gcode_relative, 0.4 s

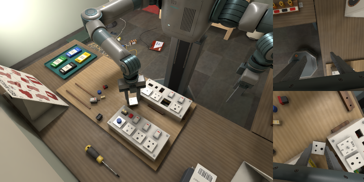R 601 9 48, 0 0 -100, -75 66 0, 46. L 363 417 167, 0 0 -100, 100 0 0, 90. Base. Camera 950 320 727, -48 -39 -79, -60 80 -3

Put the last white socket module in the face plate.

T1 G91 G1 X-1.3 Y2.8 Z51.4 A0.0 B0.1 C-2.3 S36.6
